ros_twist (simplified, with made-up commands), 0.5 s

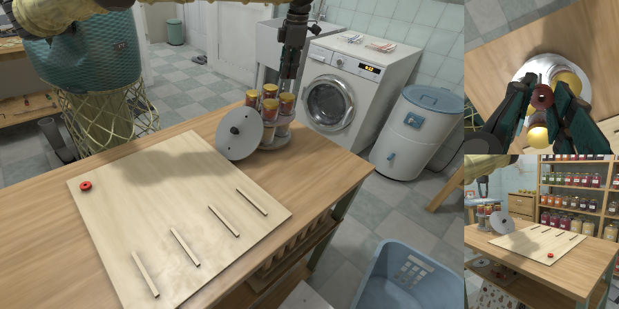R 872 154 241, 1 0 -100, 56 -83 0, 25. Base. Camera 1171 -624 565, -41 64 -65, 82 57 3

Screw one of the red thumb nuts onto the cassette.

twist: {linear: {x: -0.005, y: -0.003, z: -0.021}, angular: {x: 0.00, y: 0.00, z: 0.00}}
gripper: {position: 0.020}
cmd_vel: {linear: {x: 0.000, y: 0.000}, angular: {z: 0.000}}
